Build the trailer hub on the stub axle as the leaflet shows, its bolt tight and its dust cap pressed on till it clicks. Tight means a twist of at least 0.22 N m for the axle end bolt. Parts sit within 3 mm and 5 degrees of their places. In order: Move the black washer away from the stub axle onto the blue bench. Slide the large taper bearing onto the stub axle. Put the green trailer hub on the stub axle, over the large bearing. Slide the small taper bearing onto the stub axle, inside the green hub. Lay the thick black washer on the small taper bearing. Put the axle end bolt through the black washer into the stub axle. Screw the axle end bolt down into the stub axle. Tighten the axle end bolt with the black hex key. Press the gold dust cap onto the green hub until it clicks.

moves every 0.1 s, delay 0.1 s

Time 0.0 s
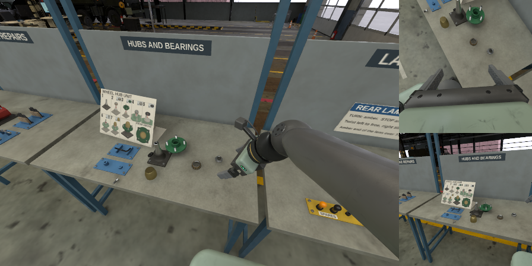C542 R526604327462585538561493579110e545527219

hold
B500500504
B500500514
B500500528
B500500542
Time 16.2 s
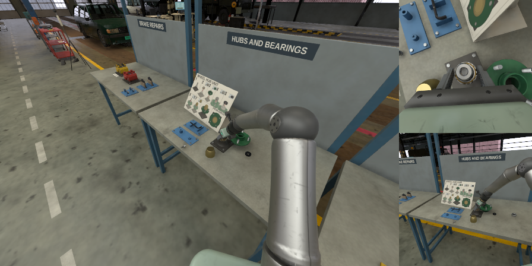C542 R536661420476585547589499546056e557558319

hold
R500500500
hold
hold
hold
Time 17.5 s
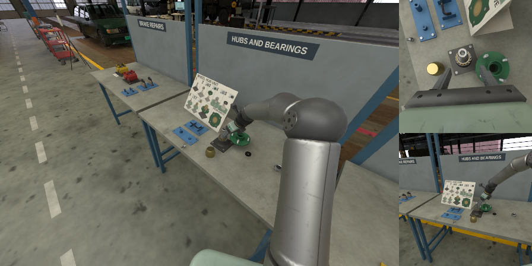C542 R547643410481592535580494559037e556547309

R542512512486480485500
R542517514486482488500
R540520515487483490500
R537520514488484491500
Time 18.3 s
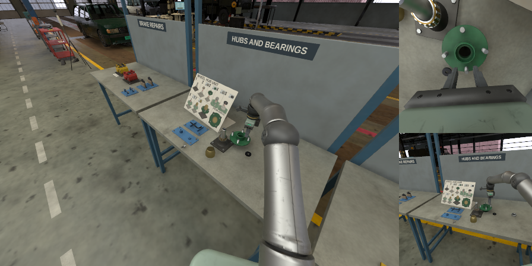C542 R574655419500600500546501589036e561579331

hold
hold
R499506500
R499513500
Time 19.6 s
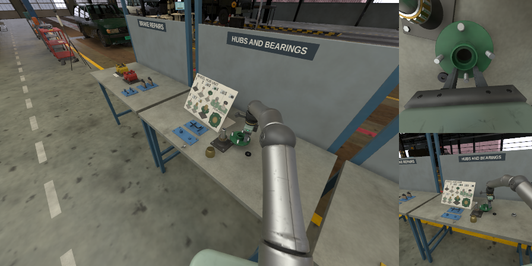C542 R573665419500600500546500589036e560582333

hold
hold
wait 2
R499492500
R499483500500498501500
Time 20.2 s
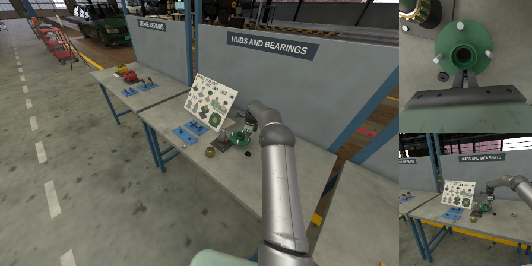C542 R574665419501600500547500588009e560582333

R498467501501494501500
R497452502502492502500
R493440501502490502500
R489442500502489502500
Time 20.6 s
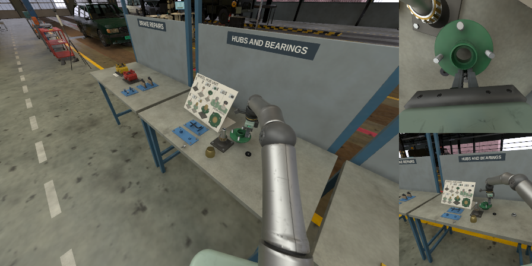C542 R573652418502600498538501593009e559577330

R482446500502488502500
R475454500501488502500
R466462501501488502500
R460470500501489502500
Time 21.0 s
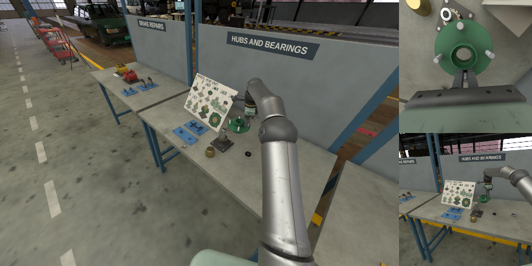C542 R564633419502600499519501598009e554572329

R461480499501489502500
R467489499501490502500
R479499499500493502500e498498498
R489503499500495503500e503499499
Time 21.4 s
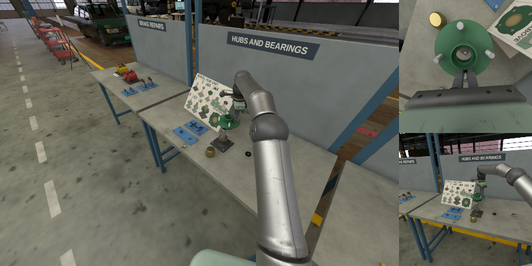C542 R550628419503600500505500600009e548570328

R497501498500497503500
hold
hold
hold
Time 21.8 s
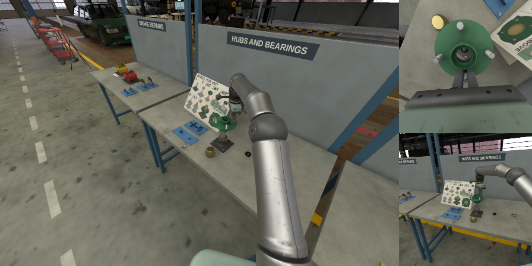C542 R547630418503600500499500600009e548570328

R500494499500500503500
R499494499500500504500
R499497499
R499502499501500504500
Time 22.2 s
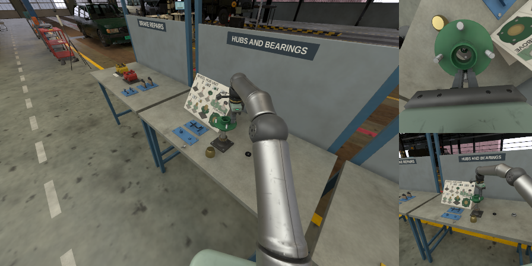C542 R547631418501600500499500600009e549570328

R499509499501500505500
R500515499500500504500
R500519499
R500521499
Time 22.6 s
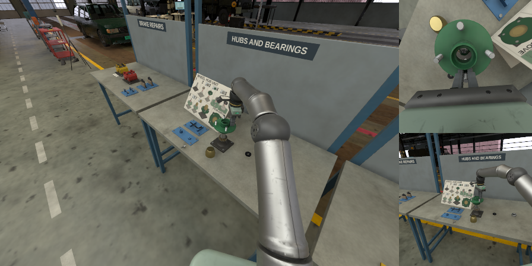C542 R547638419499600500500500600009e550571328

R499517498
R499511498
R499506499
R500504499
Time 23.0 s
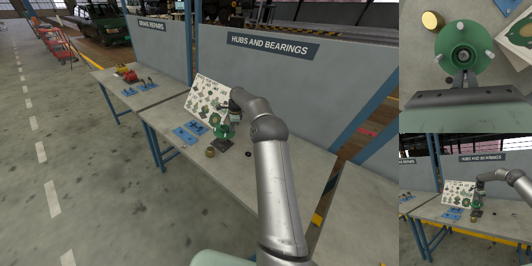C542 R546648418499600500499500600009e550572329

R500504499
R499503499
R499501499
hold
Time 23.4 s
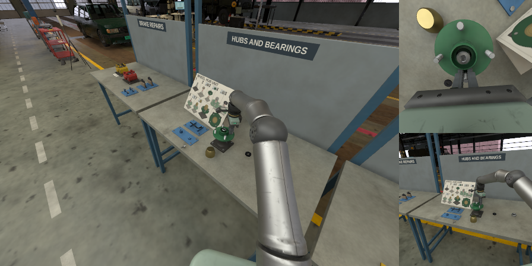C542 R547652418499600500500500600009e550573330

R499497499
hold
hold
R500494499
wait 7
R500499499500500500523
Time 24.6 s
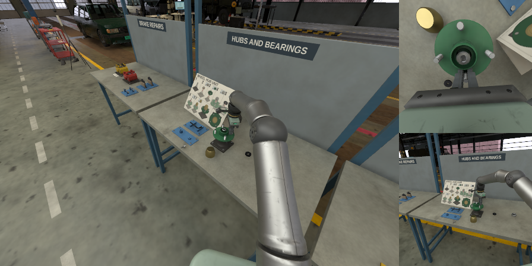C542 R547652418499600500499500600009e550574330

hold
hold
hold
hold
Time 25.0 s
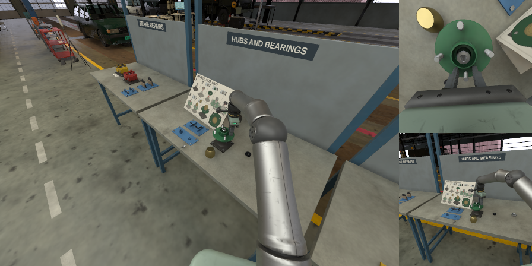C542 R547651419499600500499500600032e550573330

hold
R500501500
hold
hold
R500493500
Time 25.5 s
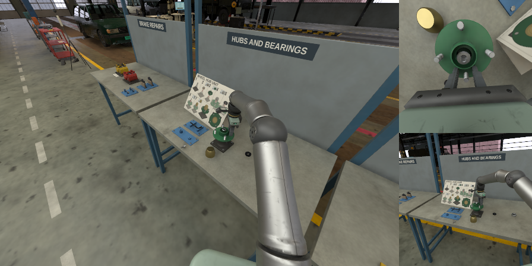C542 R547652419499600500499500600032e550574330

R500484499501501500500
R502478497502506500500
R508477494504512501524
R520484486507520502500
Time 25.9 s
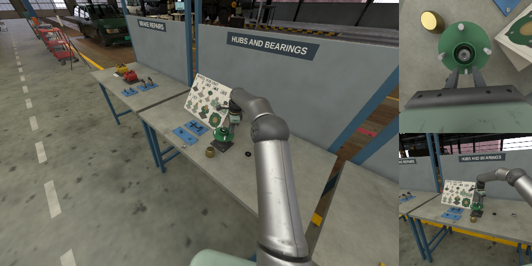C542 R547646418499600502503498600032e550570328

R531492477509526502500
R535500472510527503500
R537506471509526504500
R538509470509525506500
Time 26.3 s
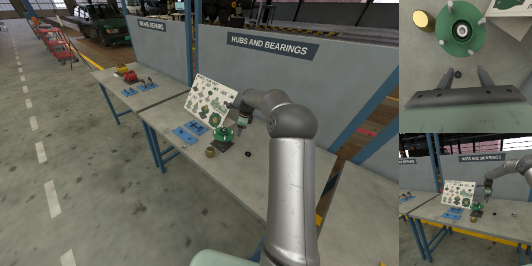C542 R561642408498599517543485589056e556550312

R537511470508524506500
R536512470508523506500
R536513471508522507500
R537513471507521508500
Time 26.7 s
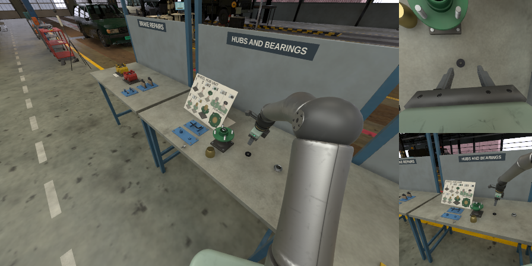C542 R578647394498595531574481565056e562542301

R536513472507521508500
R536514472508521509500
R536514471508520510500e535498477
R536515471507520510500e541502475
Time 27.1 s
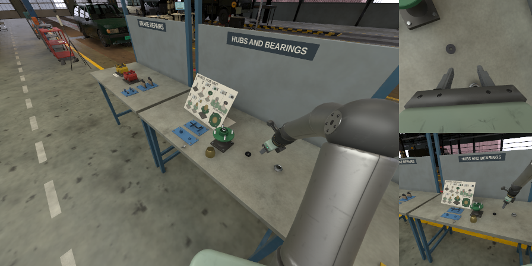C542 R594653382497590543593486535056e574540292

R532514474507519510500e542505474
R525512481506515509500e536507478
R517509488504510507500e527508484
R508506494502505503500e515505492
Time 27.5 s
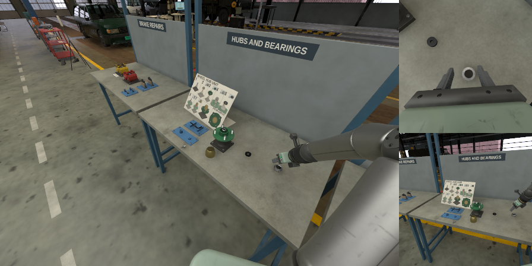C542 R607659372497585552600498509056e590543283

Re504501497
R499500500500500500500
hold
R500501500
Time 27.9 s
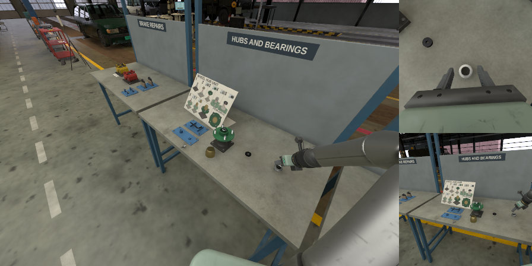C542 R608660371497585553600500506056e591543282

R500506502
R499512503
R498517503
R499519503
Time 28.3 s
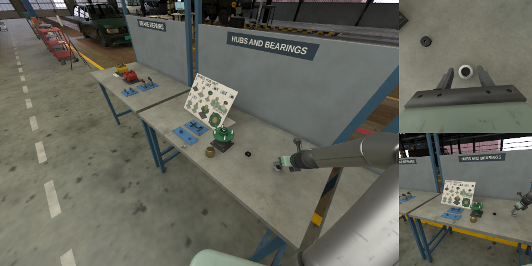C542 R608665372497585553600500506056e594546284

R499516503
R500510502
R500504501501500500500
hold
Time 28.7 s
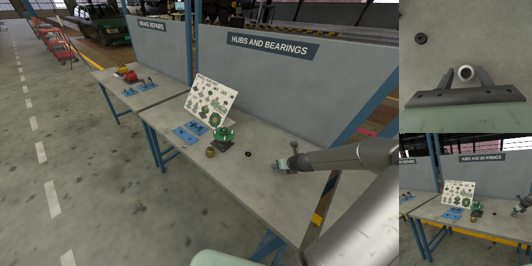C542 R608670372497585553600500506056e597550285

hold
R499500500500500500460
R500500500500500500460
R500500500500500501460
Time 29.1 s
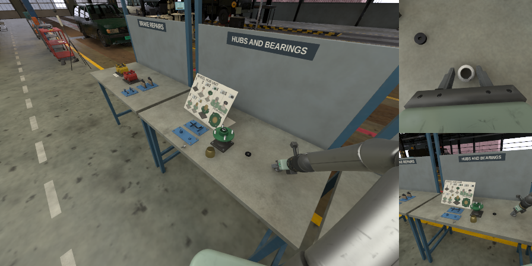C542 R608670372497584554600500506035e598550285

R500500500500500500490
R500500500500500500490
R500500500500500500490
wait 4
R499490501500499500500
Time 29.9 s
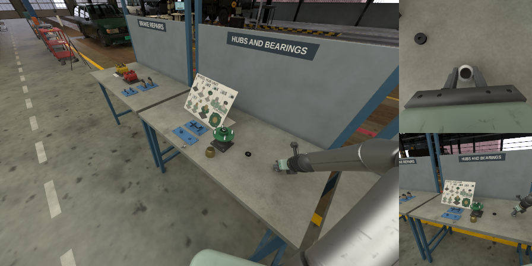C542 R608670372497584554600500506035e598550285

R496480503500498500500
R485473509499496500500
R475470517499495500500
R468472522499494500500
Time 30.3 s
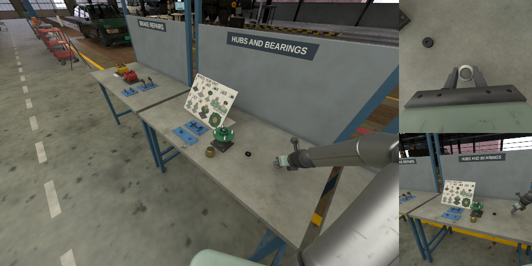C542 R604663374495585553600500509035e591545285

R464476524500494500500
R463479526500494500500
R462480525500494500500
R462481526500494500500
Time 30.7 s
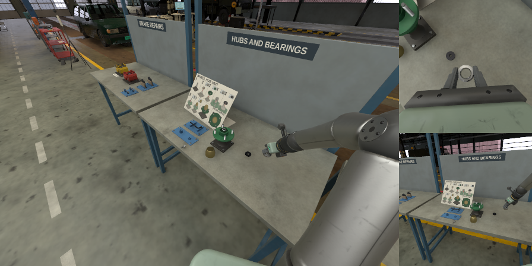C542 R587650386489585552598500520035e574540291

R461483526500494500500
R461484526500494500500
R461484526500495500500
R461485527501495500500
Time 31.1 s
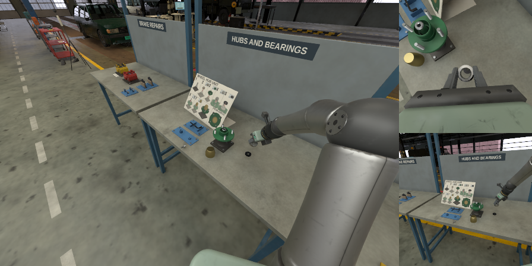C542 R569643398485585550596501529035e563540297

R461485527501494500500
R461486527500494500500
R460488527501494500500e487508515
R460490526501494500500
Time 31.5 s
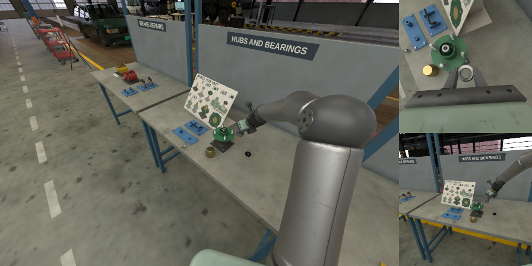C542 R554637408481585549593500536035e557542302

R463493525501494500500
R472500519501495500500
R483505512501496500500
R493504505
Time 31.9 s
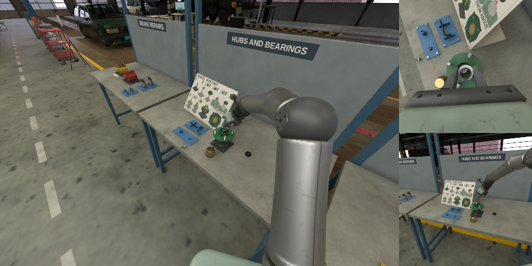C542 R538635419477585548590500544035e552547308

R497501501500499501500
hold
hold
R501505500
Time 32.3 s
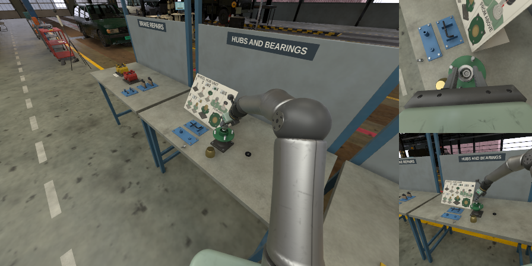C542 R536636420475584548589500546035e552548310

R501510500
R501512501
R500512500
R501513500500500499500
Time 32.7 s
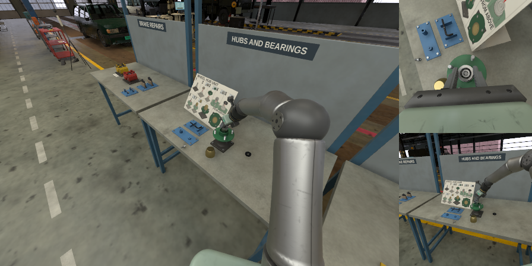C542 R536640420475584548589500546035e553550312

R500512500
R500507500
hold
hold
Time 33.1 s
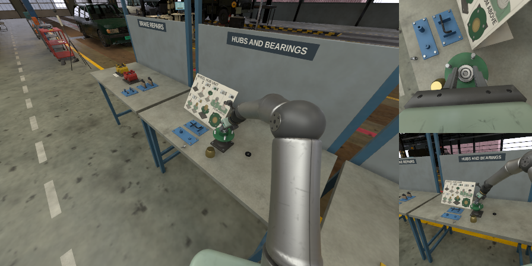C542 R536644420476584548589500546035e552551313

R500500500500500500515
hold
hold
R500500500
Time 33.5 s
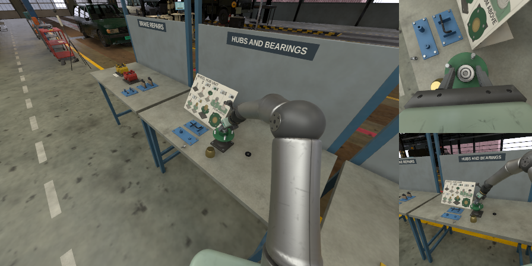C542 R536644420476584548589500546050e552551313

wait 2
R504492495
R509485488500501500503
R520490480500503500500
R531501476500504500500
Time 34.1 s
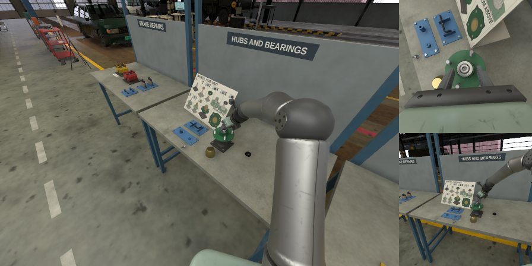C542 R541640415477584548590499544053e554546308

R537513476500504501500
R538523477500504501500
R538529479500504500500e531504494
R538530480500503500500e534507495
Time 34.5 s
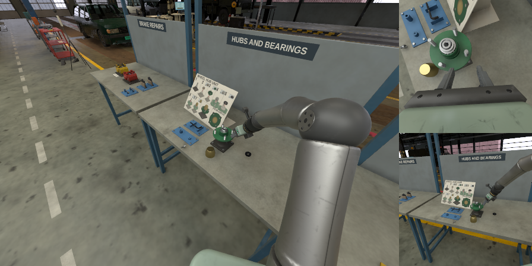C542 R555647406479584550592500539053e562544304

R537531481501503500500
R533531482501503500500
R525525487500503500500
R516518492
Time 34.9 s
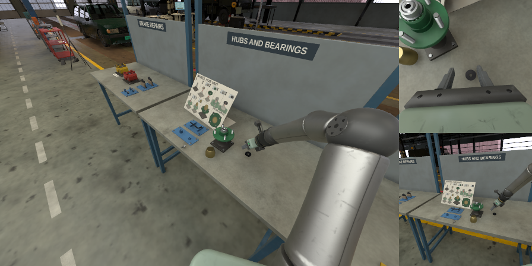C542 R572662398482584552594500534053e579550302

R507510496500501500500
hold
hold
hold
